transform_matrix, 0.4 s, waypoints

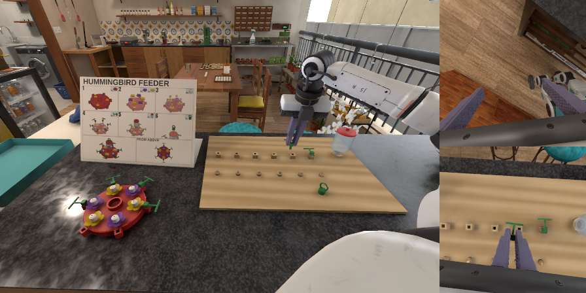R 395 -599 88, 14 -15 -98, -73 -68 0, 11. L 352 408 278, 0 0 -100, 0 -100 0, 128. Base. Head -40 34. Camera 137 -57 438, 63 -53 -56, -65 -76 0
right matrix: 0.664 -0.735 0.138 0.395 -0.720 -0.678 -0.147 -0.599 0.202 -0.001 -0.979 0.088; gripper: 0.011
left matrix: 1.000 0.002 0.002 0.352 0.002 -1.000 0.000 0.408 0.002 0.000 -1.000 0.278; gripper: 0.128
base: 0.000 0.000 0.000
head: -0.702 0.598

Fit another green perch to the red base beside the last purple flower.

right matrix: 0.227 -0.973 0.046 0.413 -0.951 -0.231 -0.203 -0.488 0.209 0.002 -0.978 0.091; gripper: 0.000
left matrix: 1.000 0.001 0.002 0.353 0.001 -1.000 0.000 0.409 0.002 0.000 -1.000 0.278
head: -0.700 0.599
